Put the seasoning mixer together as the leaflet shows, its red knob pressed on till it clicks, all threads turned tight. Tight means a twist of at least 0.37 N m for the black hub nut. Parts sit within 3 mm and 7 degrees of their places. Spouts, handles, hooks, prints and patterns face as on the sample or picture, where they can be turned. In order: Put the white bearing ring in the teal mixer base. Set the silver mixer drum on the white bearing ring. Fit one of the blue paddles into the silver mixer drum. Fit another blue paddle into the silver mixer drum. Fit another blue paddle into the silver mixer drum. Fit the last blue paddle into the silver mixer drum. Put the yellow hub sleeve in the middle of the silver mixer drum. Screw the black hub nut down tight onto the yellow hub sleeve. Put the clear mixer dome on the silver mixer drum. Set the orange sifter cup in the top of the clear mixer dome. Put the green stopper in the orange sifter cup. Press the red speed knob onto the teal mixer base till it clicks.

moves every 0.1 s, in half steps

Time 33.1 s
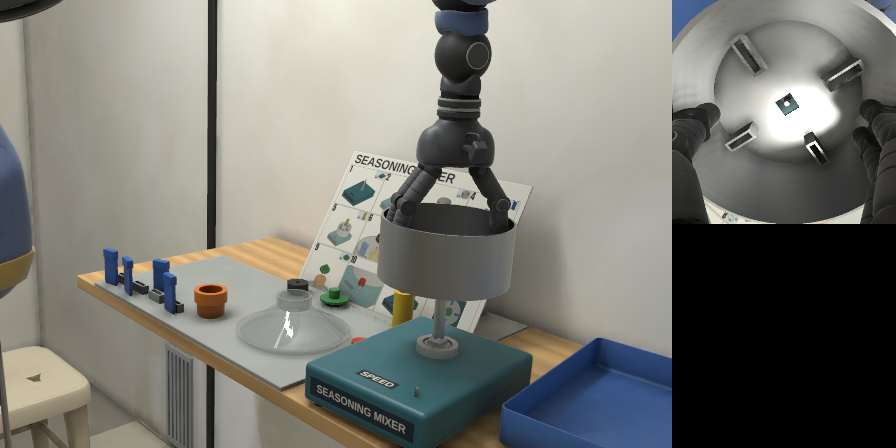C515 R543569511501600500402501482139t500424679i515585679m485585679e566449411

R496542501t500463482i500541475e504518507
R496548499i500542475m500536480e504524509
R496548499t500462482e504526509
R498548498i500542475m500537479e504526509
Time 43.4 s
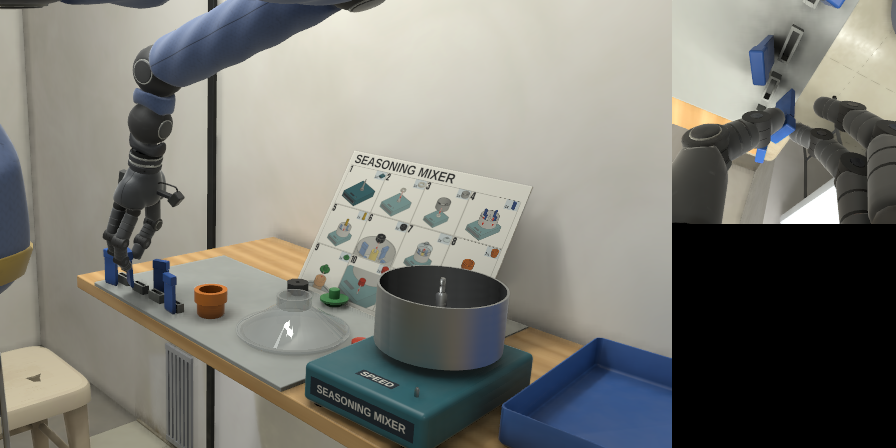C515 R408600592482596520457511410015t500489676i515538678m485516679e504472518

R538404477500496500500e542432466
R563410463500494500500
R584424452500494500500
R594438446498492500500
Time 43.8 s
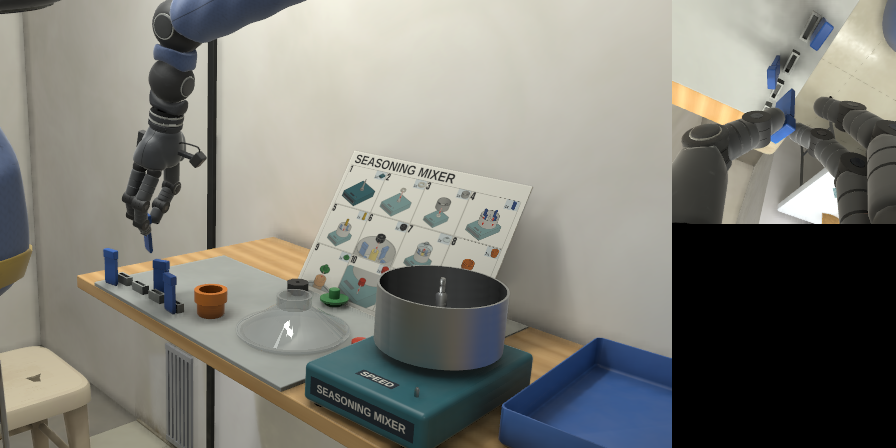C515 R421581585481596520460512409015t500489676i515538678m485516679e517458507

R600452443498492500500e582464418
R604460442498492500500e581468412
R605464439498492498500e578474409
R605466439500492498500e576480403
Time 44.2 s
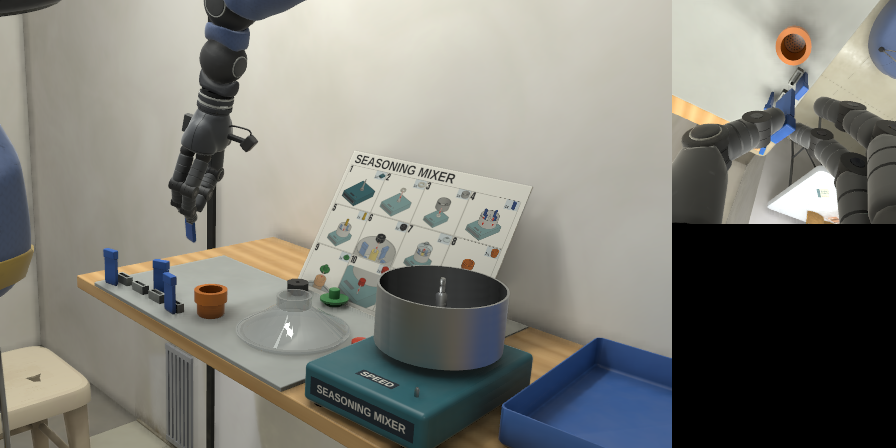C515 R444572572480596519466511407015t500489676i515538678m485516679e535451488

R603466440500490500500e570482400
R605466439498490500500e566480395
R604464442498492500500
R604464442498492498500
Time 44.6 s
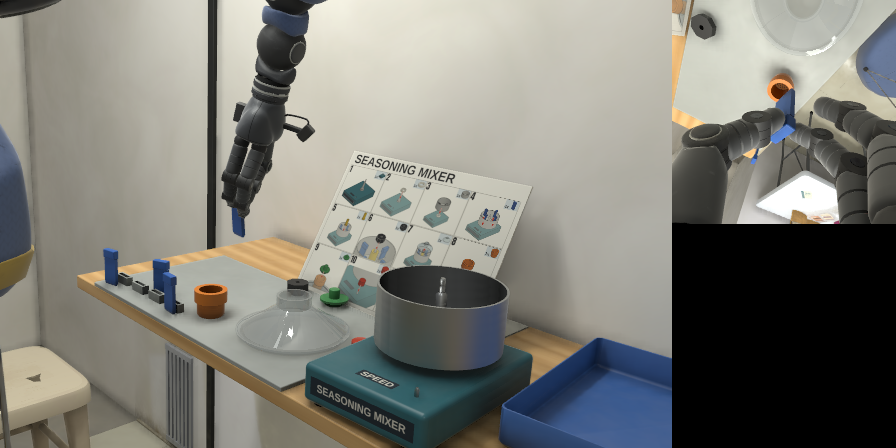C515 R467565559478596518472511405015t500489676i515538678m485516679e550446465

R603464440500492498500e546488395
R603466440500492500500e543492392
R603466440498492500500e539496393
R604464442498492498500e530494399
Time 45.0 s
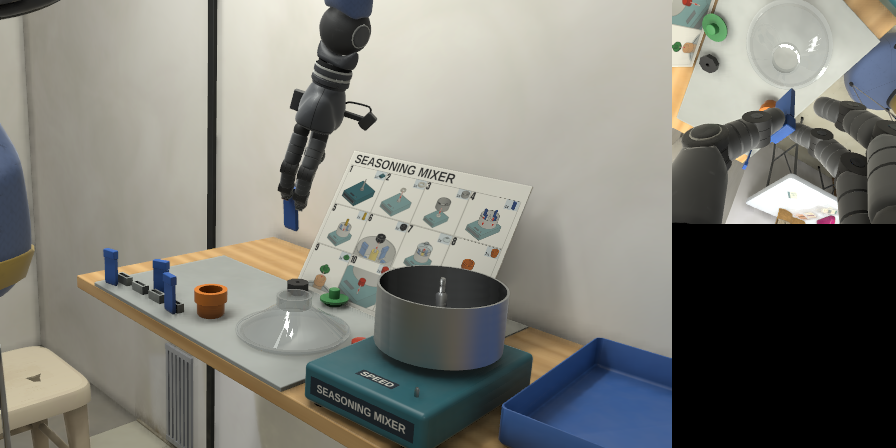C515 R490558546477596517478512403015t500489676i515538678m485516679e559444440

R602466442500492498500e525498402
R602468442500492498500e522500405
R604474442500492500500e518506408
R605486439498492500500e515514414
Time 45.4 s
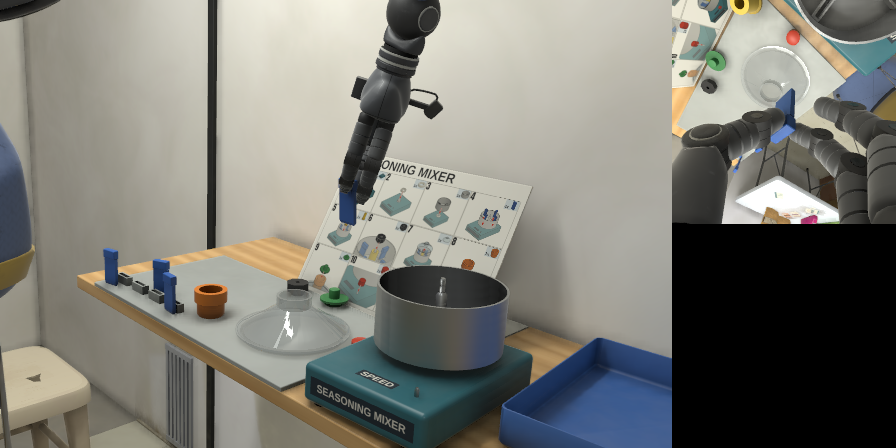C515 R514551533476596516484512402015t500489676i515538678m485516679e564444418

R598506445500492498500e512518427
R584532452500494498500e510524446
R556564467498496498500e510534473
R529588481e508538500
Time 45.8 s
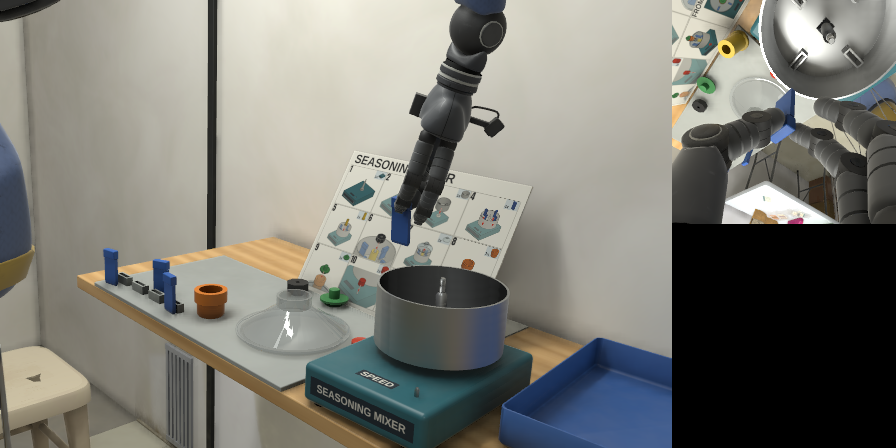C515 R532558523475596514489512401015t500489676i515538678m485516679e567449406

R511598493500498498500e509544510
R502590498e507542513
R498566498e508546506
R496538499e508544498
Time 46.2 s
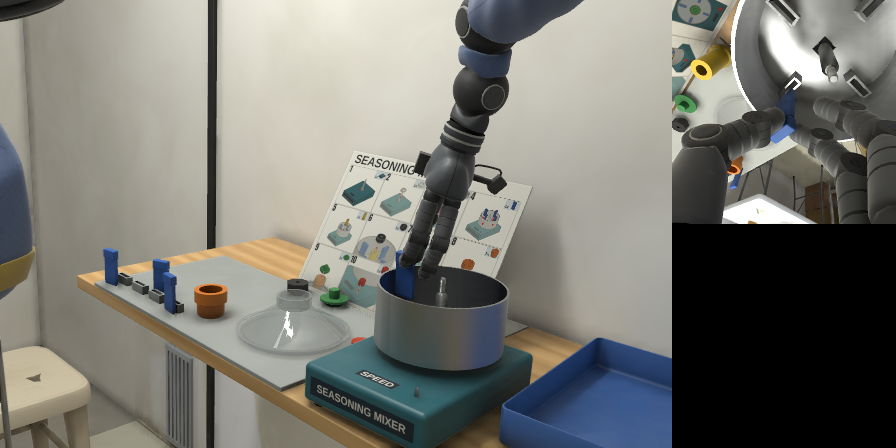C515 R534578522475596513490511401015t500489676i515538678m485516679e568458408

R497516497
hold
hold
hold
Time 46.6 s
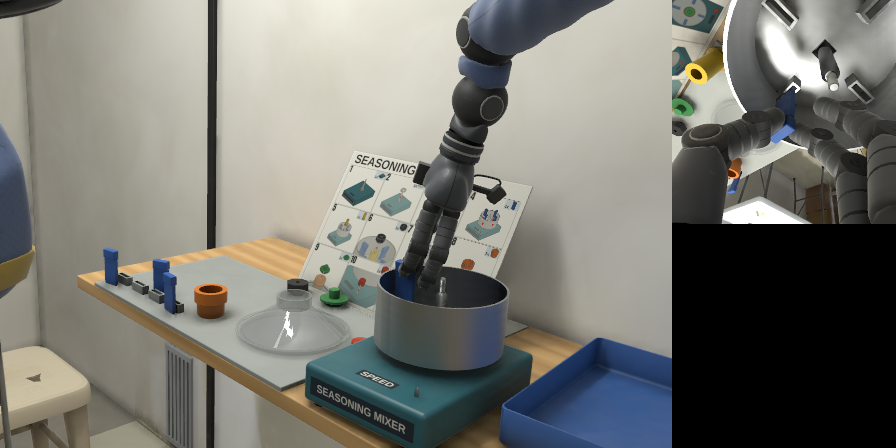C515 R534580522475596514490512401015t500489676i515538678m485516679e569461408

R496496501
hold
hold
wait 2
R498498500497500503500
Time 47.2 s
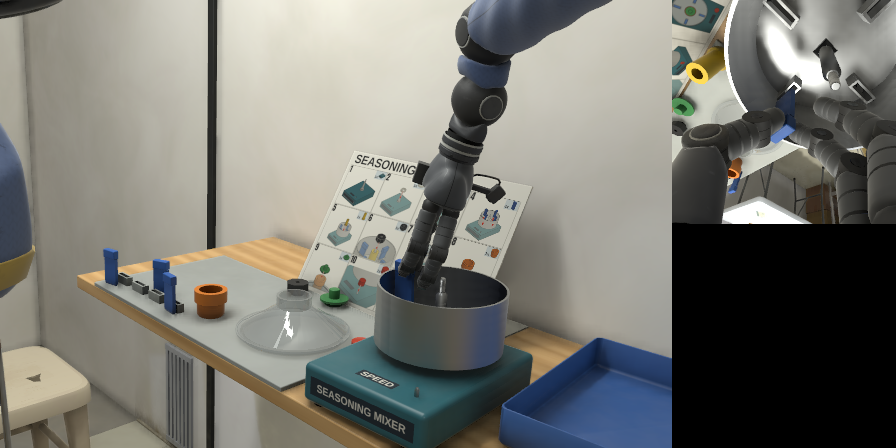C515 R534580522475596514490512401015t500489676i515538678m485516679e569461408

R499502504492496508500
R499508504488494511500
R500510502
R498508500498498502500
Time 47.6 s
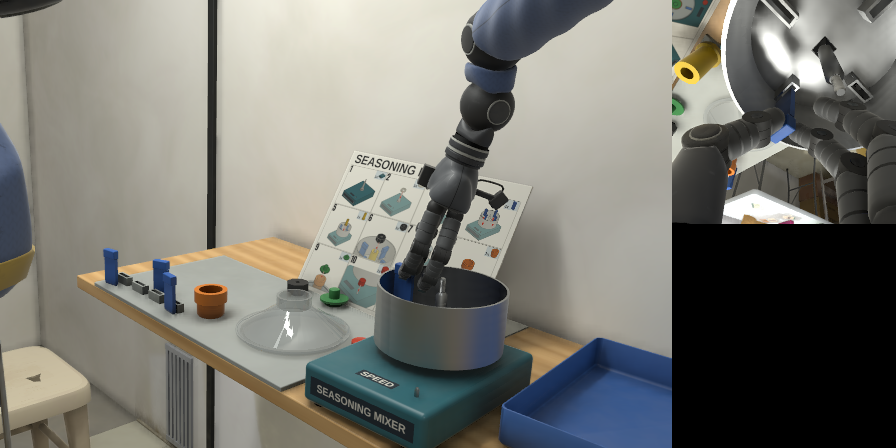C515 R534582523469595507492505400015t500489676i515538678m485516679e568461414

R497506497
R497506497
R498508498
R496508499
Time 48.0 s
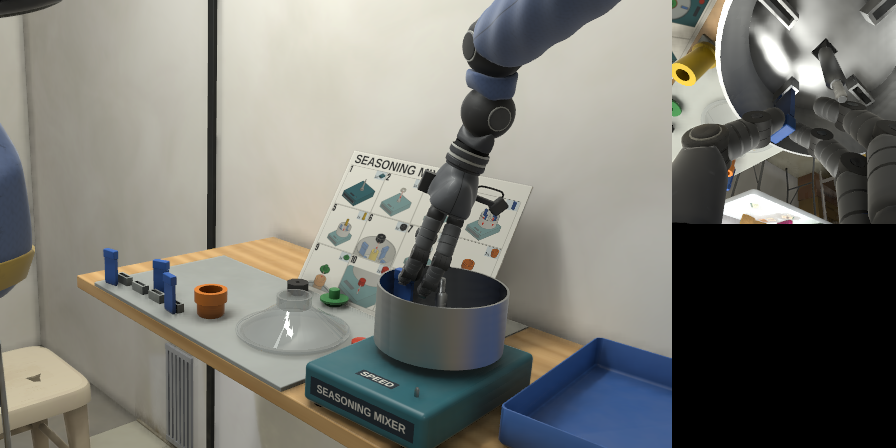C515 R534585522469595507492505400015t500489676i515538678m485516679e568462415

R496508499
R498508498
R498508498
R498506498
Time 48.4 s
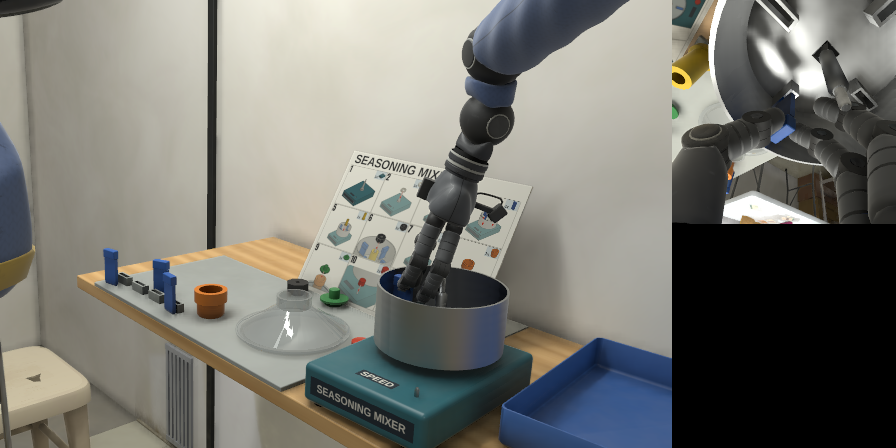C515 R534587522469595507492505400015t500489676i515538678m485516679e568463415

R498506500
R498506500
R498504498
hold
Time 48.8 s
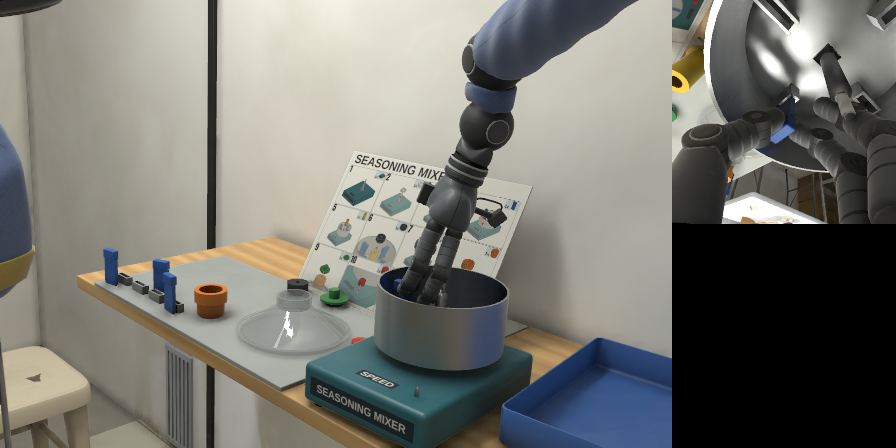C515 R534589522469595507492505400015t500489676i515538678m485516679e568464416

hold
hold
hold
Rt500494500m500504499
Rt500494499
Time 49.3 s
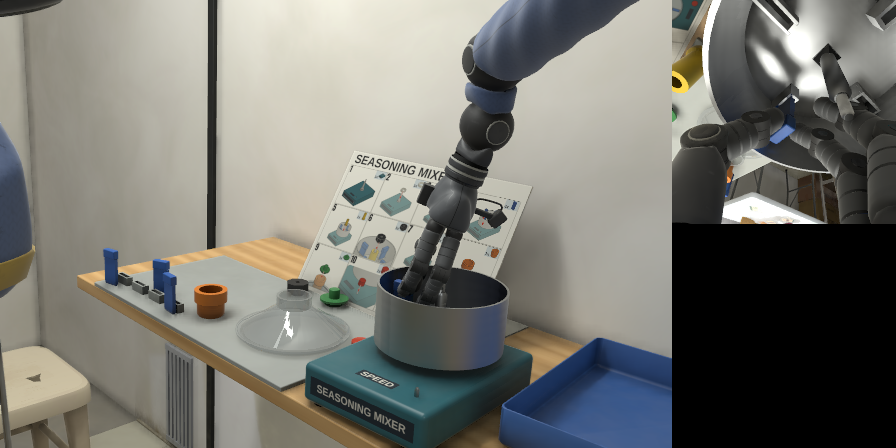C515 R534589522469595507492505400018t500487676i515538678m485517678e569464415

Rm500504499
Rt500496499m500505499
Rt500499500m500507500
Rt500501501
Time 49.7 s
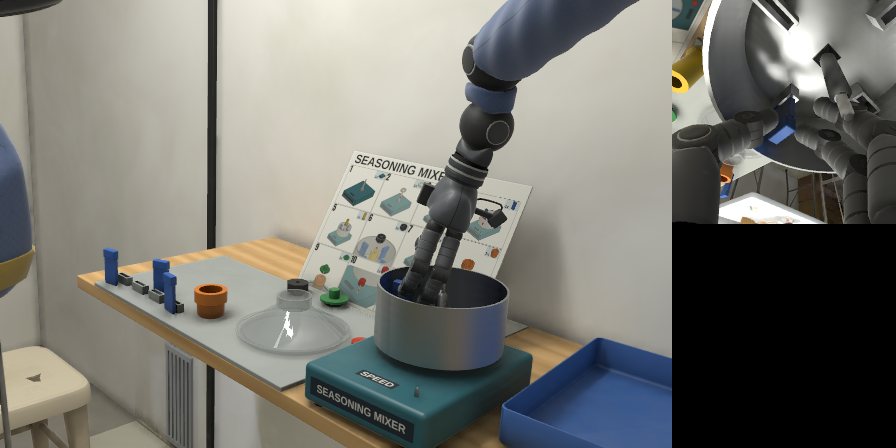C515 R534589522469595507492505400026t500483675i515538678m485524677e569464415

Rm500504501
Rt500501501
hold
hold
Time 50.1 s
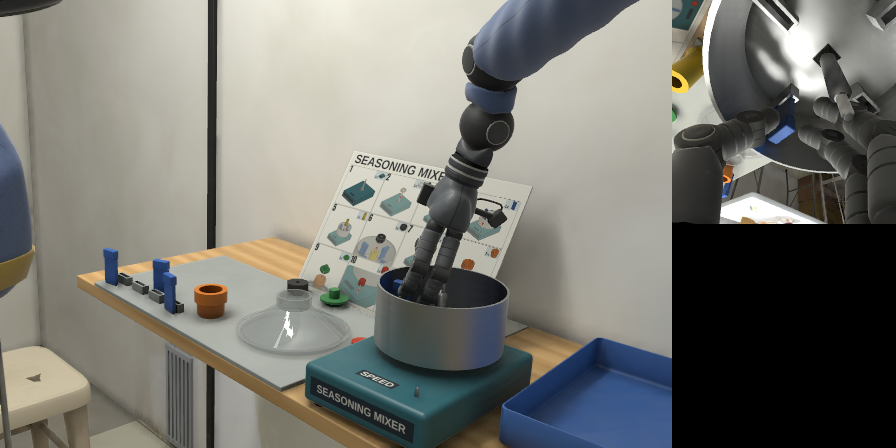C515 R534589522469595507492505400026t500484676i515538678m485526678e569464415

hold
hold
hold
hold
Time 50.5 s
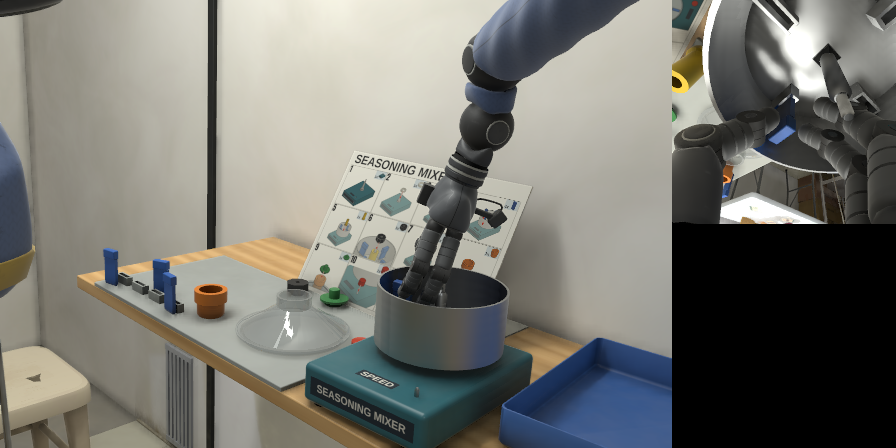C515 R534589522469595507492505400026t500484676i515538678m485526678e569464415

hold
R498484498
R498464498
R494436499e498474490
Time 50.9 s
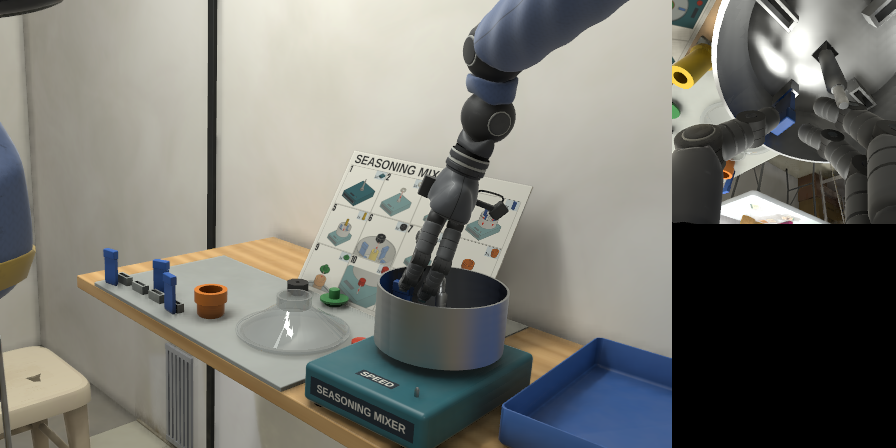C515 R534584522469595507492505400026t500484676i515538678m485526678e569463414

R488414503e497464488
R468412513500502500500e495468503
R446426525500504498500e494472518
R421456539500504498500e491482543
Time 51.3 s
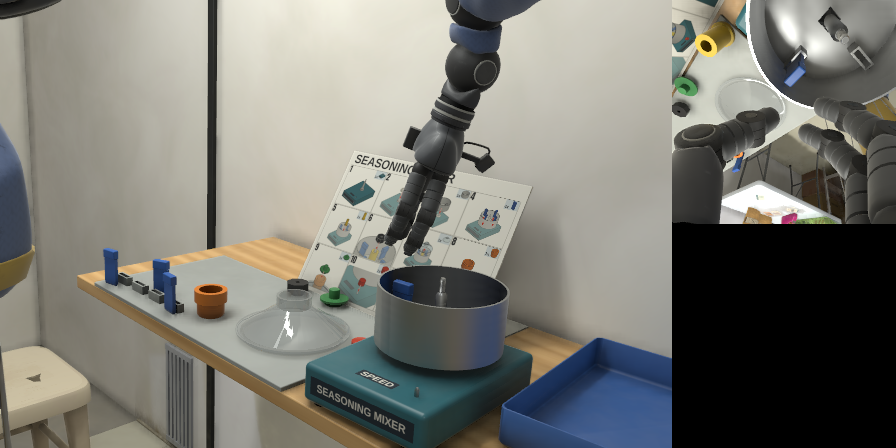C515 R526568526470595509490506401026t500484676i515538678m485526678e567455414

R398480548500506498500e489492562
R387504552500508498500e488502574
R387520552500508500500e487510579
R386528550502508500500e484514582
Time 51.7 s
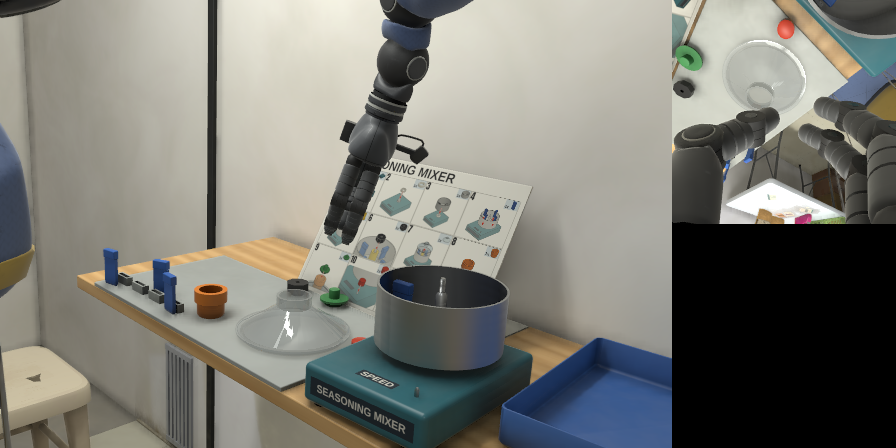C515 R503570538472596510485506401026t500484676i515538678m485526678e564454430

R386532550504508499500
R387532552504508499500
R385532553502506500500e469524597
R386532550502506500500e464522596
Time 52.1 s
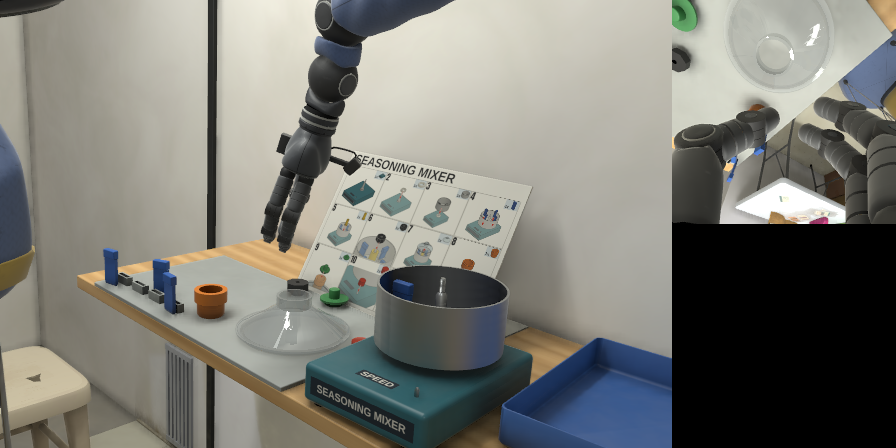C515 R479577549474596512480507402026t500484676i515538678m485526678e558458451

R387532552504508499500e460526595
R386532550504508499500e456530594
R388532550502508498500e448530598
R390534549502508498500e442532597
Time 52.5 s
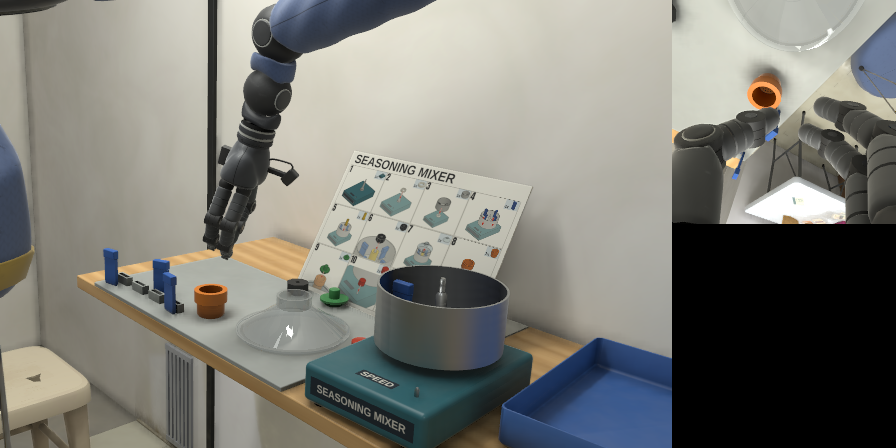C515 R454585561476596514474508404026t500484676i515538678m485526678e547463474

R391532551504508499500e439532592
R401534545504506499500e444534578
R416534537502506500500e448536567
R444530523502504500500e465532543
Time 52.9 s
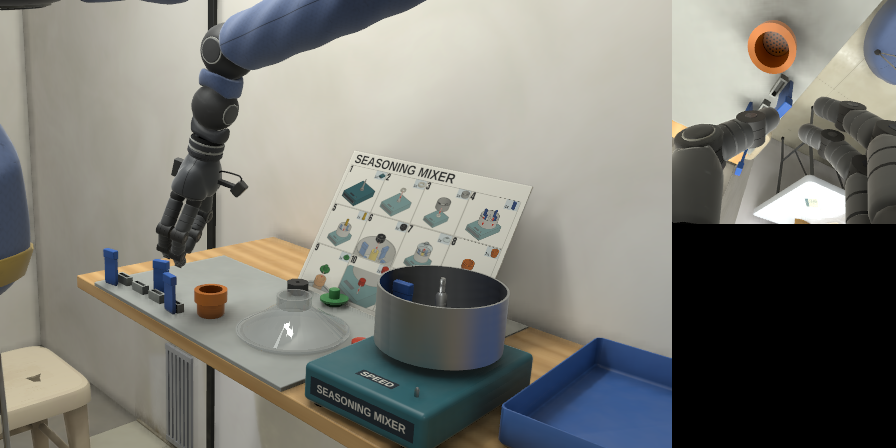C515 R435593571477596516470509405026t500484676i515538678m485526678e534469493

R472524511e482526520
R490512502e497516505
Re500508500
hold
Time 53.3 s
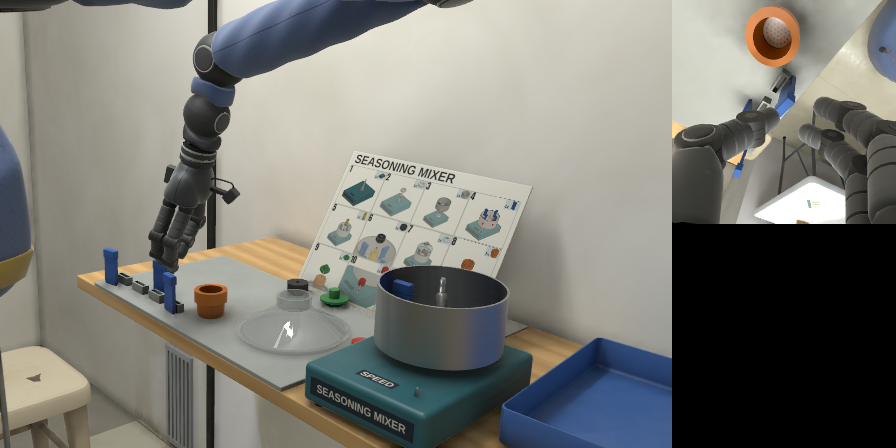C515 R433595571477596517469510405026t500484676i515538678m485526678e531472496

hold
R498512500t500491500i500485500m500497500
R498530500502500498500
R498540498m500498500
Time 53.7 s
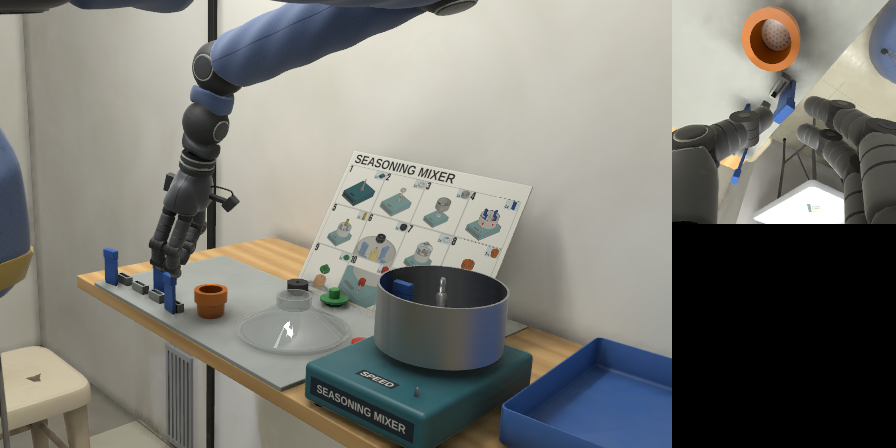C515 R433600572478596518470510405026t500477676i515526678m485524678e531474497

R498540498i500495500
R498532498
R498520498
R496510499e495504505
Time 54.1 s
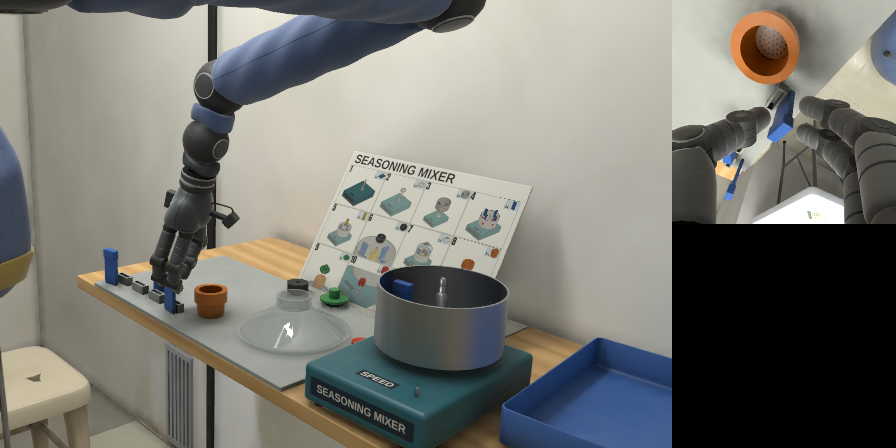C515 R433607571478596518469510405026t500475676i515524678m485524678e530479497

R496502499500500498500e495498505
hold
hold
Rt500506501i500506500m500496501
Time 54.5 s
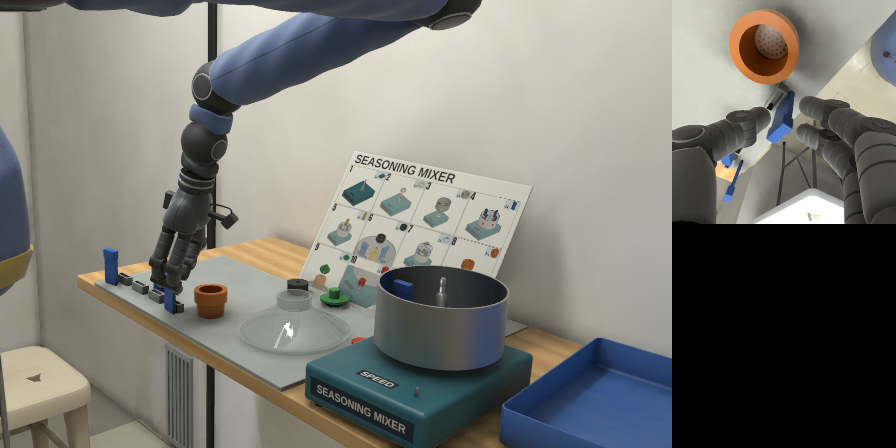C515 R433607572479596517470511405026t500475676i515524678m485524678e529479498

Rt500505502m500495501
Rt500506501i500506500m500495500
Rt500508499i500507500m500493499
Rt500508499i500507500m500493499
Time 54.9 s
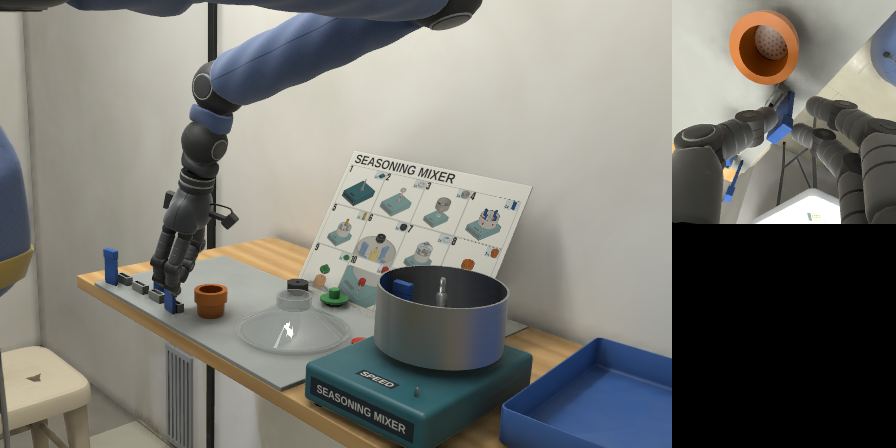C515 R433607572479596517470511405018t500484677i515532678m485517678e529479498

Rt500506499i500507500m500493499
Ri500505500m500493499
Rt500504499m500492498
Rt500506498i500502500m500491497
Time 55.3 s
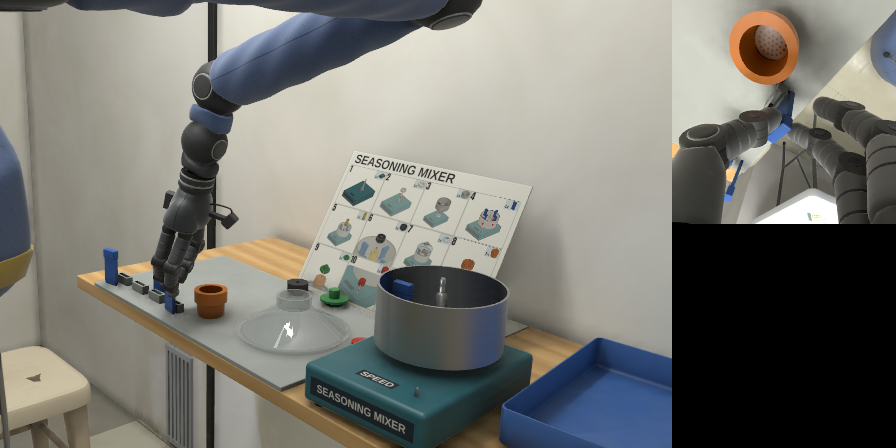C515 R433607572479596517470511405018t500486677i515538678m485514679e529479498

Rt500508497m500490496
Rt500509496
Rt500510495
R498496498t500511495
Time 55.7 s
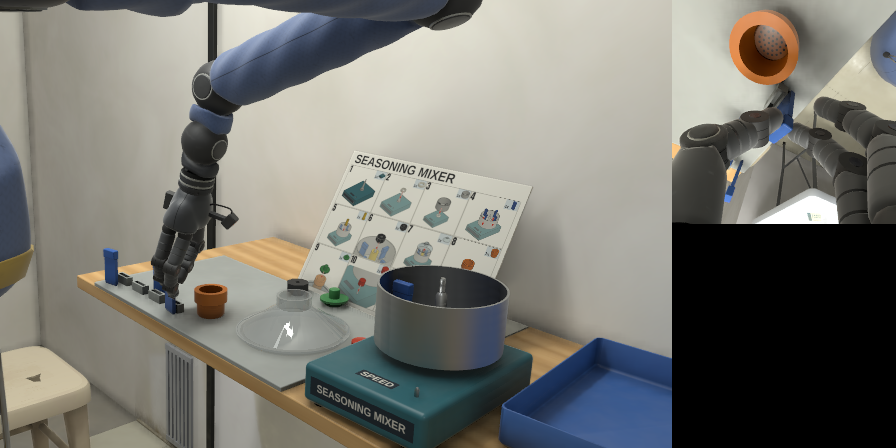C515 R433607572479596517470510405016t500488676i515538678m485514679e529479498

R498484498
R500466500
R505436497500502500500
R515412493500506500500e517446478
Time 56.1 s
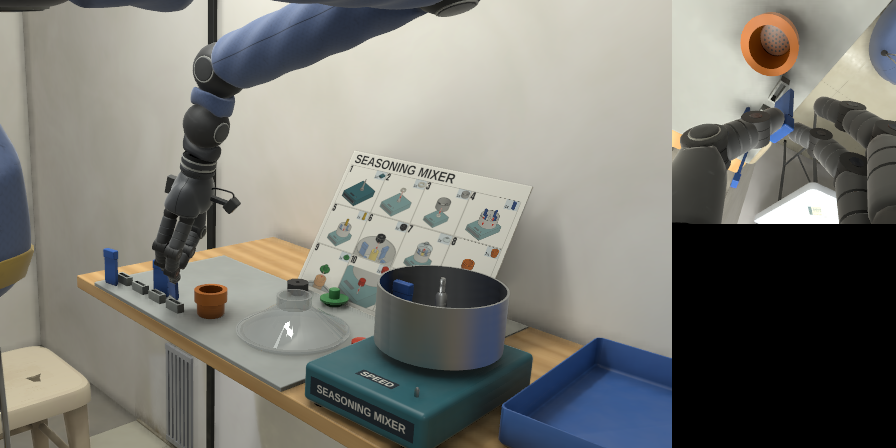C515 R434597571479596518468511406016t500489676i515538678m485515679e531474496

R543406480498516498500e530436460
R571412468495524497500
R591426459495530497500
R600444455496534499500
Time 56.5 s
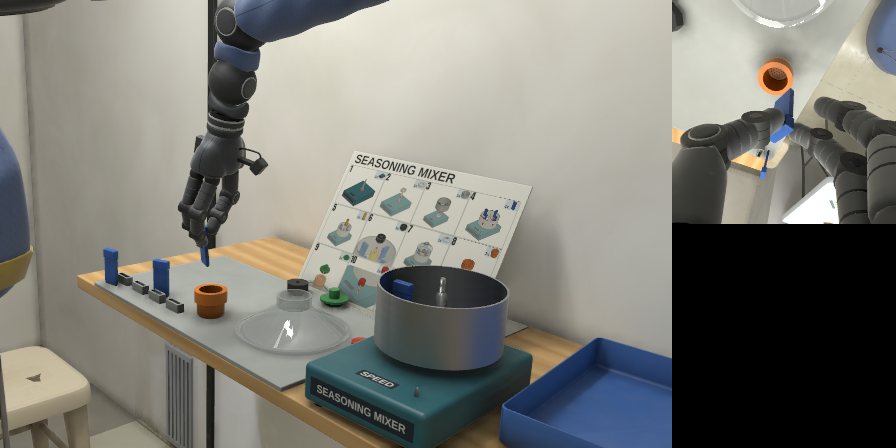C515 R451580564484597520451509413016t500489676i515538678m485515679e540461484

R608460453496536499500e558476411
R612468452495538497500e553476410
R610470452495538497500e548484411
R610472451497538497500e545488408
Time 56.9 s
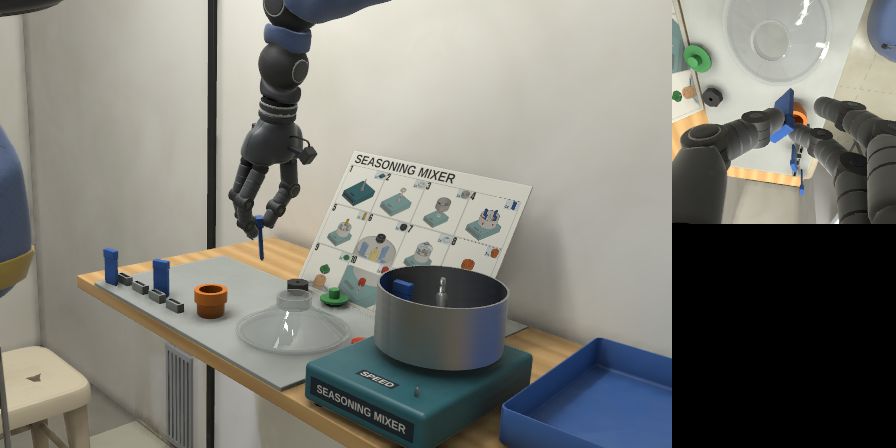C515 R476573554490597521429508430016t500489676i515538678m485515679e552457463

R610472451497538497500
R614470450497538497500
R612470450499538496500e535494402
R610472451499538496500e530492405
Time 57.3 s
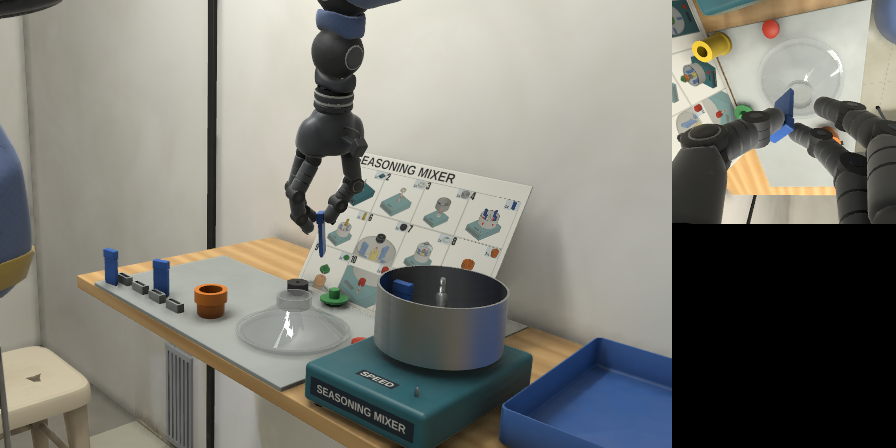C515 R501567542498597522412509453016t500489676i515538678m485515679e561455442

R610470452502538498500e525498404
R612470452502538498500e525504400
R612472450502538498500e520510405
R610474451502538498500e516510408
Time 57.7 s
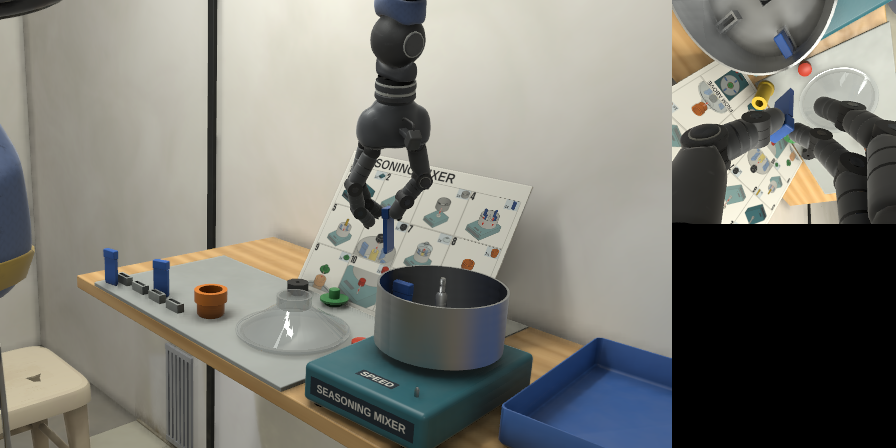C515 R526562532505597523402509481016t500489676i515538678m485515679e567455420

R610482452503538497500e513514411
R608496453503536497500e511520413
R593520458503532497500e508528435
R569544470503524497500e506534456
